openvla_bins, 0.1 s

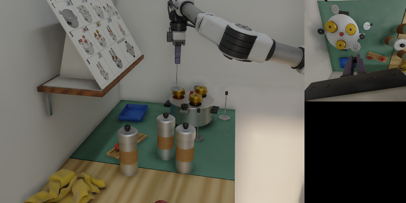R 102 -168 1267, 0 92 40, -1 40 -92, 11. Base. Camera 633, -1 -92 -38

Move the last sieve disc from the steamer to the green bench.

124 144 114 127 128 128 1 128 128 128
